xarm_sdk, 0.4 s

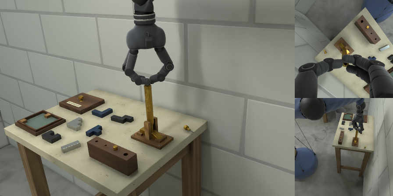R 863 -52 197, 0 1 -100, -61 79 0, 2, tips 0 -14 158, 15 5 158, -15 17 161. Camera 188 -532 509, 74 54 -40, 56 -83 -7
arm.set_servo_cartesian([863.3, -51.9, 197.4, 179.7, 0.5, -142.3])
arm.set_gripper_position(12)
arm.move_thumb(0.0, -13.5, 157.8)
arm.move_index(15.2, 5.0, 157.6)
arm.move_middle(-15.2, 17.3, 160.9)

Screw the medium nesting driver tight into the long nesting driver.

arm.set_servo_cartesian([860.9, -52.5, 194.8, 179.5, 0.2, -186.6])
arm.set_gripper_position(0)
arm.move_thumb(0.0, -3.7, 151.5)
arm.move_index(15.2, 2.2, 157.2)
arm.move_middle(-15.2, 1.9, 152.4)
